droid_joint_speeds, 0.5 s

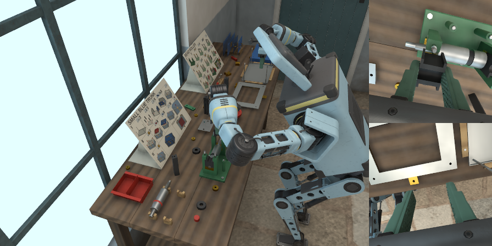R joints 146 80 -84 120 -71 112 42, 381 -400 204, 0 0 -100, 3 -100 0, 46. L joints 141 51 -88 112 107 -100 63, 464 235 172, -1 0 -100, 0 100 0, 32. Torso joints 315. Base. Camera 153 1275 1083, 33 -71 -62, -93 -37 -7

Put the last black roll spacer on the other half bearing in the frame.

[0.00, 0.00, 0.00, 0.00, 0.00, 0.00, 0.00, 0.58, -0.04, 0.01, -0.01, 0.03, -0.04, 0.04, 0.00, 0.82, 0.000, 0.000, 0.000, 0.000]
